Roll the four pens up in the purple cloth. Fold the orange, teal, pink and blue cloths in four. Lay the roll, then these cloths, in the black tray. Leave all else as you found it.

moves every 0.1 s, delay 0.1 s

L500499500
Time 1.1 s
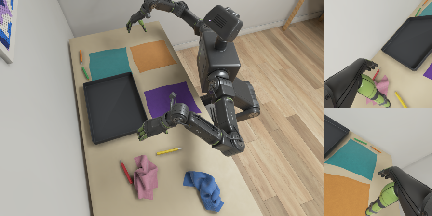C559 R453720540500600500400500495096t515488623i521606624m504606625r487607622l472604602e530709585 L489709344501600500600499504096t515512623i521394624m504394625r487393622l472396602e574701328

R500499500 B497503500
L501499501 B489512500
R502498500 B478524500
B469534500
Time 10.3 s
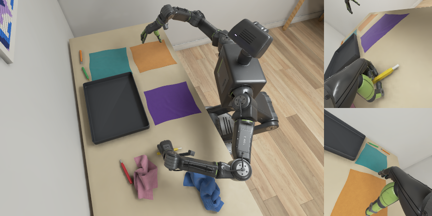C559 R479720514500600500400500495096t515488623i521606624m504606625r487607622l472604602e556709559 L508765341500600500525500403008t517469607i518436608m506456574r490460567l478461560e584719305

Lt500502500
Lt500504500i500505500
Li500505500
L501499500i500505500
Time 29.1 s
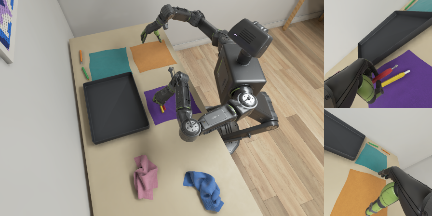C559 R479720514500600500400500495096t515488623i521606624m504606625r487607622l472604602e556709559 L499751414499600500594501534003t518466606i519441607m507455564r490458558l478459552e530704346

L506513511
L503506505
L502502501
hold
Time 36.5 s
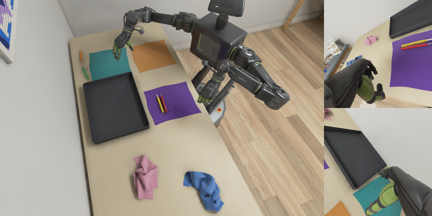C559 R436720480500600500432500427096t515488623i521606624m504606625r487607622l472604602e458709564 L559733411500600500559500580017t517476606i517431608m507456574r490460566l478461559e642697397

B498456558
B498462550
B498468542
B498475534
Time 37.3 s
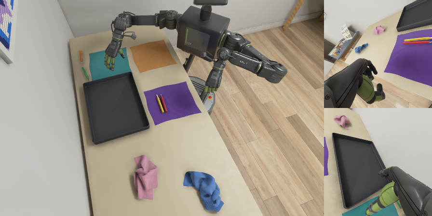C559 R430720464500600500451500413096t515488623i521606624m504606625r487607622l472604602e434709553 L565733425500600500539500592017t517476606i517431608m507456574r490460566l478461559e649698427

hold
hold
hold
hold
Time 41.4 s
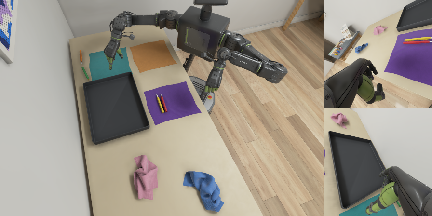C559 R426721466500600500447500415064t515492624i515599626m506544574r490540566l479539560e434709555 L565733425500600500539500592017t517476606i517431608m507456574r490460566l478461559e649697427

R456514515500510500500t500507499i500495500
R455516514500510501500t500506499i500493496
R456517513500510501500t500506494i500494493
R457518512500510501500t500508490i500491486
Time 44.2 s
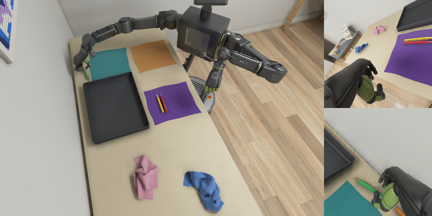C559 R363756479500600500414500449014t517526606i517568608m506544574r490540566l479539560e435717549 L565733425500600500539500592017t517476606i517431608m507456574r490460566l478461559e649697427

R500517501
R501513501
R501509501
R501506501
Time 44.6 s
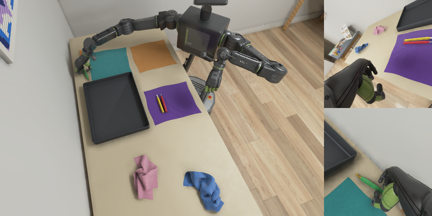C559 R363763479500600500414500449014t517526606i517568608m506544574r490540566l479539560e435719550 L565733425500600500539500592017t517476606i517431608m507456574r490460566l478461559e649697427

R501504500
R501502500
hold
R501499500
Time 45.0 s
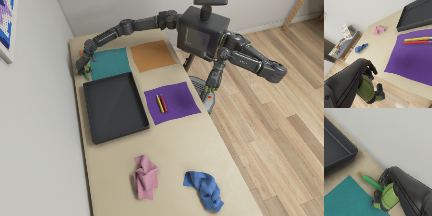C559 R363765479500600500414500449014t517526606i517568608m506544574r490540566l479539560e435720549 L565733425500600500539500592017t517476606i517431608m507456574r490460566l478461559e649697427

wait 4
R501498501
hold
hold
hold
R501499501t500505500i500495500
hold
hold
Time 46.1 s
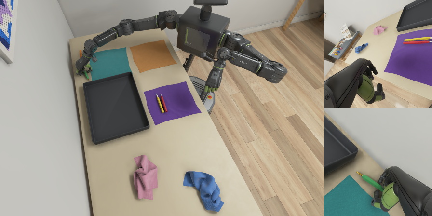C559 R363765479500600500414500449010t517529606i518564607m506544574r490540566l479539560e435720550 L565733425500600500539500592017t517476606i517431608m507456574r490460566l478461559e649697427

Ri500495500
Rt500501500
Rt500502500i500495500
Rt500503500i500495500
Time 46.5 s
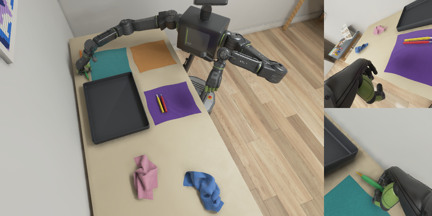C559 R363765479500600500414500449006t517531606i518560608m506544574r490540566l479539560e435720550 L565733425500600500539500592017t517476606i517431608m507456574r490460566l478461559e649697427

Rt501500500i500499500
Rt500501499i500498499m500500499r500500499l500500499
Rt501503498i501497498m500500497r500500497l500500497
Rt500503498l501500497
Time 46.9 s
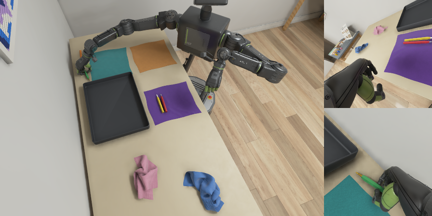C559 R363765479500600500414500449004t518532606i518559608m506544574r490540566l479539559e435720550 L565733425500600500539500592017t517476606i517431608m507456574r490460566l478461559e649697427

R501498500t500504499i501496499m500500497r500500497
R501495500m500500497r500500497l501501498
R501492500i500496498m500500497l500500498
R501489500m500500497r500500497l500500498
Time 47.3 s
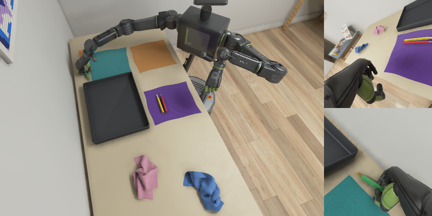C559 R363764479500600500414500449003t517533606i519559608m506544569r490540561l479540555e435720550 L565733425500600500539500592017t517476606i517431608m507456574r490460566l478461559e649697427

R501489501m500500497l500500498
R501489501
R501489500m500500497r500501498l500501498
R502488500
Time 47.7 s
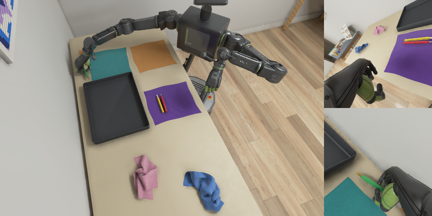C559 R363760479500600500414500449003t517533606i518559608m507544566r490540559l479540553e435718550 L565733425500600500539500592017t517476606i517431608m507456574r490460566l478461559e649697427

R507482500
R513475500500501500500m500501499r499501499
R521472500
R527472499501502500500
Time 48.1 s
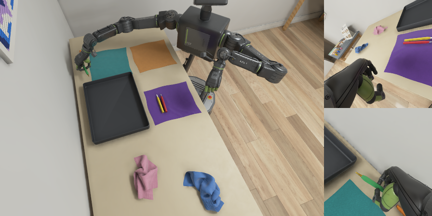C559 R368751479500600500414500449004t517533606i518559608m506545564r490541558l478541552e434716553 L565733425500600500539500592017t517476606i517431608m507456574r490460566l478461559e649697427

R531475498501502500500
R535480496500502500500
R541489494500502500500e500495511
R547496490500502500500e500496507
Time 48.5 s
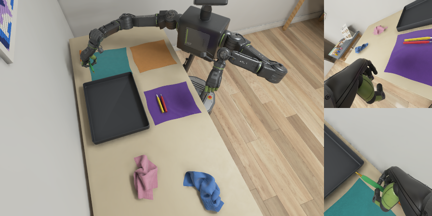C559 R383743477499600500412499452004t517533606i518559608m506545564r490541558l478541552e435714558 L565733425500600500539500592017t517476606i517431608m507456574r490460566l478461559e649697427

R548498488500502499500
R549499485500502499500
R548500483
R548500481500501499500
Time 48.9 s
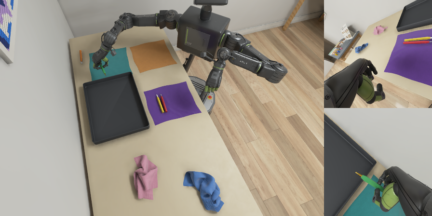C559 R401743471499600500411499455004t517533606i518559608m506545564r490541558l478541552e435714558 L565733425500600500539500592017t517476606i517431608m507456574r490460566l478461559e649697427

R547499481500502499500
R546499481
R546499480501501500500
R546499479500502500500e503504467
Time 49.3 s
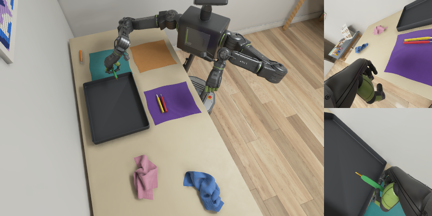C559 R421743463500600500410500457004t517533606i518559608m506545564r490541558l478541552e435717550 L565733425500600500539500592017t517476606i517431608m507456574r490460566l478461559e649697427

R546499478e504501466
R545500479500501499500
R545499478501501499500e508500462
R545499478500502500500e509490462
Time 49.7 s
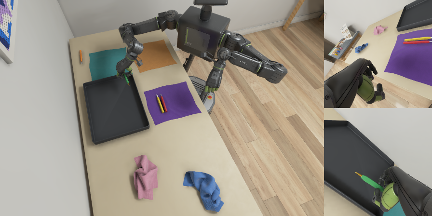C559 R441743453500600500409500459004t517533606i518559608m506545564r490541558l478541552e436718535 L565733425500600500539500592017t517476606i517431608m507456574r490460566l478461559e649697427

R545499477500502500500e510481462
R545500477e511475464
R544499477500501499500e515473463
R544498477500502499500e519472462 Le501498501
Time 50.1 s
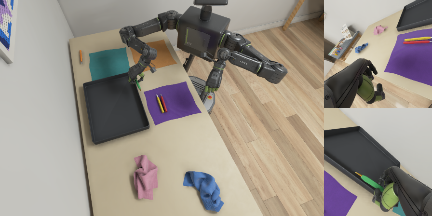C559 R463743441500600500408500461004t517533606i518559608m506545564r490541558l478541552e442708514 L566733425500600500539500592017t517476606i517431608m507456574r490460566l478461559e649697427

R544499476500502499500e523471463
R543500476500502499500e528471463
R539499477500502500500e529473467
R535502479500502500500e530476471
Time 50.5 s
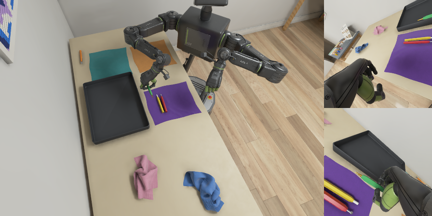C559 R479743432500600500407500464004t517533606i518559608m506545564r490541558l478541552e451699501 L566733425500600500539500592017t517476606i517431608m507456574r490460566l478461559e649697427

R530508482e528483476
R526513485500501499500e525494479
R522517486500502499500e522505481
R519519486499502500500e521511482
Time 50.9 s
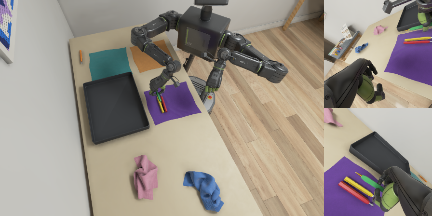C559 R492748423500600501406500467004t517533606i518559608m506545564r490541558l478541552e463691490 L566733425500600500539500592017t517476606i517431608m507456574r490460566l478461559e649697427

R515516489499501500500
R511511493500501500500
R505506497
hold
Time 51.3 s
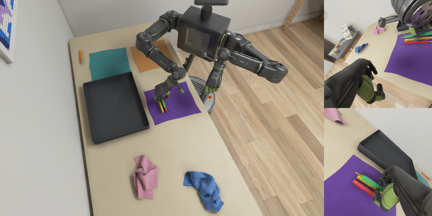C559 R498754418500600501405500469004t517533606i518559608m506545564r490541558l478541552e470696484 L566733425500600500539500592017t517476606i517431608m507456574r490460566l478461559e649696427

hold
R500498502
R500499501
R499505501499501500500
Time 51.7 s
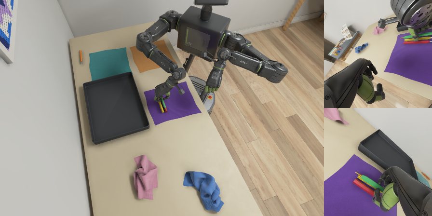C559 R498754418500600501405500469004t517533606i518559608m506545564r490541558l478541552e471696483 L566733425500600500539500592017t517476606i517431608m507456574r490460566l478461559e649696427

R498512501499502500500
R498515501500502500500
R498513500500502500500
R499507500
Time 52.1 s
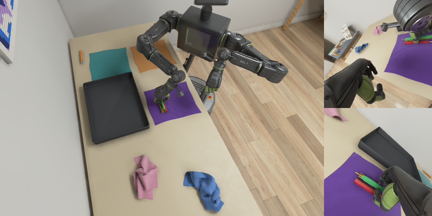C559 R498760418500600500404500471004t517533606i518559608m506545564r490541558l478541552e471700483 L566733425500600500539500592017t517476606i517431608m507456574r490460566l478461559e649696427

R500502501
hold
hold
hold
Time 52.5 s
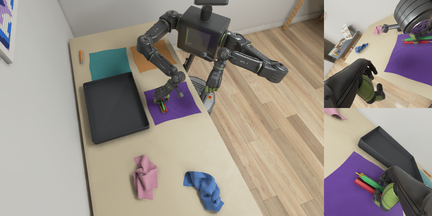C559 R498761418499600500404499472003t517533606i518559607m506545564r490541558l478541552e471700483 L566733425500600500539500592017t517476606i517431608m507456574r490460566l478461559e649696427

Rt500502499i500498500
Rt500500501i500499500
Rt500497501i500502500
Rt500495500i500504499
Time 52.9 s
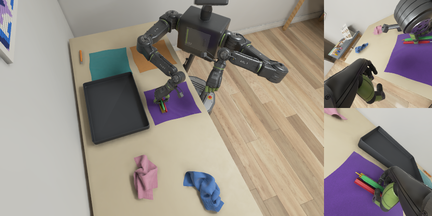C559 R498761418499600500404499472005t517532607i518559607m506545564r490541558l478541552e471700483 L566733425500600500539500592017t517476606i517431608m507456574r490460566l478461559e649696427

Rt500495501i499505500
hold
Rt500498500
Rt500498500
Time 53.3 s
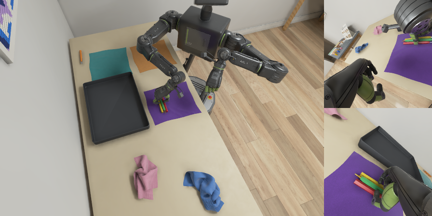C559 R498761418500600500404499472011t517528606i518564607m506545564r490541558l478541552e471700483 L566733425500600500539500592017t517476606i517431608m507456574r490460566l478461559e649696427

hold
hold
hold
hold
